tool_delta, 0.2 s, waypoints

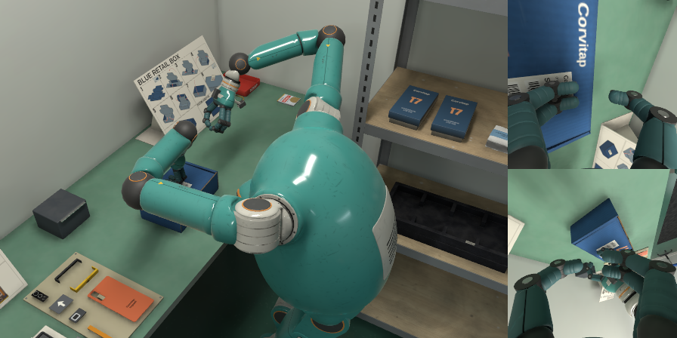R -151 1011 1448, -43 80 -42, 53 -15 -83, 25, tips 0 -21 129, 12 20 131, -12 20 131. L -305 1110 1327, -42 88 21, -79 -47 40, 39, tips 0 30 130, 12 -25 129, -12 -25 129. Base. Camera 1201, 0 63 78, 100 1 0

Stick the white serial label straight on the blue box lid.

R500499501500500500499t500500500i500500500m500500500 L500484498500500500506t500500500i500494501m500494502 B500500500
